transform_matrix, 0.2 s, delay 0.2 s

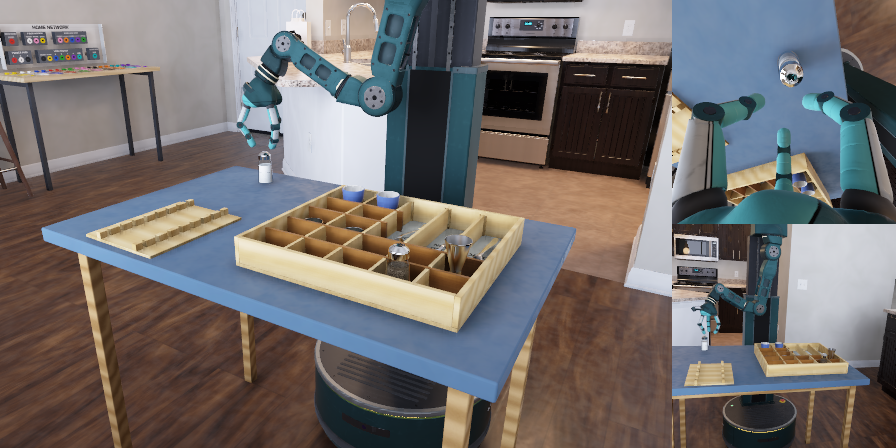R 154 -358 124, -1 3 -100, -55 84 3, 51, tips 0 -34 152, 29 17 152, -29 17 153. Base. Camera 1242 458 415, -81 -45 -36, -49 87 1
matrix: -0.837 -0.547 -0.014 0.154 -0.547 0.837 0.031 -0.358 -0.005 0.034 -0.999 0.124; gripper: 0.051; thumb: 0.000 -0.034 0.152; index: 0.029 0.017 0.152; middle: -0.029 0.017 0.153
base: 0.000 0.000 0.000

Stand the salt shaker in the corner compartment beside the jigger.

matrix: -0.894 -0.448 0.006 0.130 -0.448 0.894 -0.004 -0.388 -0.003 -0.006 -1.000 0.118
